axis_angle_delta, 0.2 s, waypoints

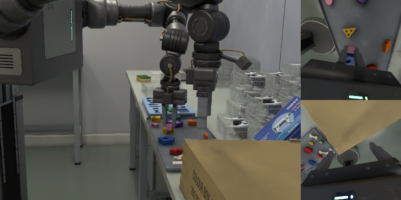R 582 -207 204, 0 0 -100, 0 -100 0, 110. L 426 229 56, 0 0 -100, 100 -7 0, 21. Camera 656 -1138 452, -21 95 -22, 98 22 2

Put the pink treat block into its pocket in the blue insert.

right position: 0.0 0.0 0.0
left position: -2.8 7.7 1.4; rotation: 0.03 0.07 1.00 5.9; gripper: 0.0
